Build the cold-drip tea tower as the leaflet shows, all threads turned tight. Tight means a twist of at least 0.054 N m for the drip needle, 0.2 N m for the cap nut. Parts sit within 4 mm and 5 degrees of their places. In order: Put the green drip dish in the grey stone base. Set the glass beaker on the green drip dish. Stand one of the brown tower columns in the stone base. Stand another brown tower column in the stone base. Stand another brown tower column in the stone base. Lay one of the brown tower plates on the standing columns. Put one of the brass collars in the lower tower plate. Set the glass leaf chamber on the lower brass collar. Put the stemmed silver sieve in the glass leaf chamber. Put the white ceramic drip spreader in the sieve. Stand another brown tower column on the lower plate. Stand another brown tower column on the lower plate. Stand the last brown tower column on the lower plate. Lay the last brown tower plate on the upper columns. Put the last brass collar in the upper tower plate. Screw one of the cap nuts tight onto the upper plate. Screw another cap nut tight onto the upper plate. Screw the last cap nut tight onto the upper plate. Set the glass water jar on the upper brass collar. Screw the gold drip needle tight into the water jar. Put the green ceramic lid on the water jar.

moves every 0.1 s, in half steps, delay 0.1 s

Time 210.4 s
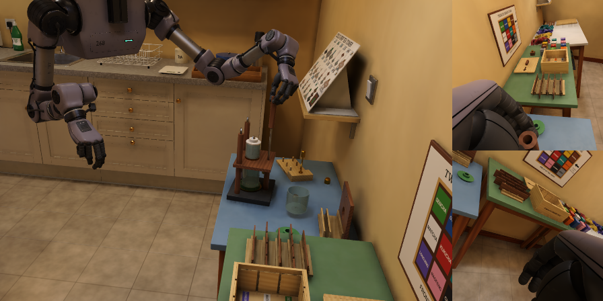C523 R402632523499600495577498436024t515527625i522566625m505566625r489540566l473538560e334615596 L548595594461591483460499592013t516468624i521441626m505439625r488457555l472460551e495586660

L500576500
L500586500
L500590500
L500588500
L500572500
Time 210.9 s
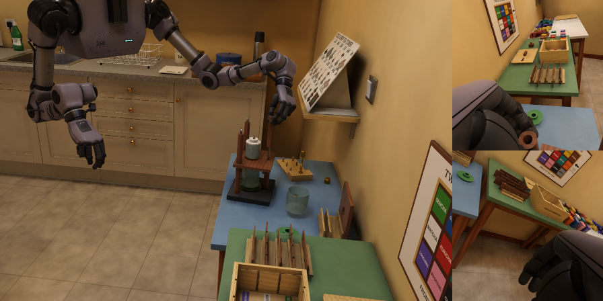C523 R402632524499600495577498436024t515527625i522566625m505566625r489540566l473538560e334615596 L548617594460590484460499592013t516468624i521441625m505439625r488457555l472460551e490592660

L500552500
L500538500
L500530500
L500516500t501486496
L500506500
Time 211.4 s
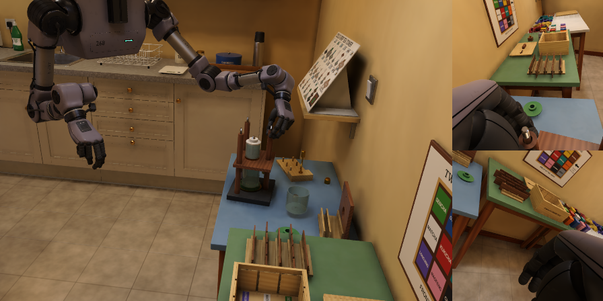C523 R402632524499600495577498436024t515527625i522566625m505566625r489540566l473538560e334615596 L548629594461590483460499592013t516468624i521442625m505439625r488457555l472460551e487594660

L500502500
hold
Lt500490497i500505499m500504499
Lt500496499i500502499m500501499
Lt500501500i500499500m500499500
hold
Lt500501500i500499500m500499500
Li500499500m500499500
Lt500503500i500497500m500497500
Lt500507500i501492500m500493500r500501503l500501502
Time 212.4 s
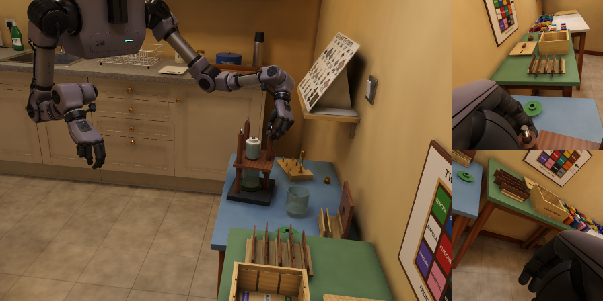C523 R402632524499600495577498436024t515527625i522566625m505566625r489540566l473538560e334615596 L548629594461590484460499592017t516471625i522440625m505438625r488457555l472460551e487594660

Lt499506500i501491500r500501505l501502505
Lt499503500r500501505l501503505
Lt499500500r500501505l500502505
Lr500501505l500501504
L502496500r500501505l500500503
